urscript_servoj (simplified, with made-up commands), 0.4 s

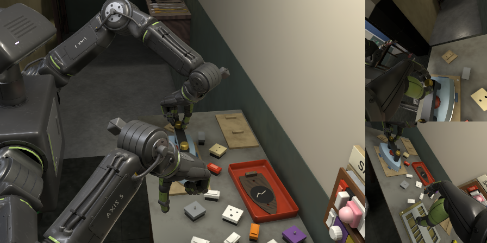R joints 129 78 -95 120 108 -78 11, 378 -276 212, 0 0 -100, 82 57 0, 68, tips 15 5 125, 24 88 126, 6 89 126, -10 40 66, -21 39 59. L joints 132 2 -137 79 141 -103 173, 438 116 129, 0 0 -100, 59 -81 0, 16, tips 16 -31 124, 24 -63 125, 7 -62 125, -10 -43 56, -22 -42 51. Torso joints 270. Base. Camera 271 -856 782, 15 82 -55, 99 -16 3
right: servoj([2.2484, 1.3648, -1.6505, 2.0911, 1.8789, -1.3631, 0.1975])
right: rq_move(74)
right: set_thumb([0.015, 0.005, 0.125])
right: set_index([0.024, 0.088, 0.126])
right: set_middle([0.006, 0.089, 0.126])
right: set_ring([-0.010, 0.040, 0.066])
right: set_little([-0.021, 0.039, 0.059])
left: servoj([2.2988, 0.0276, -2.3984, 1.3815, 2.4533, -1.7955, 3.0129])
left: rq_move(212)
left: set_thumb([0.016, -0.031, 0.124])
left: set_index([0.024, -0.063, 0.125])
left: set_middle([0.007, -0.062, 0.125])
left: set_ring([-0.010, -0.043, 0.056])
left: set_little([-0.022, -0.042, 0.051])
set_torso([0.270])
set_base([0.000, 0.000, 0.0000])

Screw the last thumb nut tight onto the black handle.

left: rq_move(253)
left: set_thumb([0.016, -0.041, 0.122])
left: set_index([0.023, -0.058, 0.124])
left: set_middle([0.006, -0.057, 0.123])
left: set_ring([-0.010, -0.042, 0.056])
left: set_little([-0.021, -0.041, 0.051])
set_base([0.000, 0.000, 0.0004])
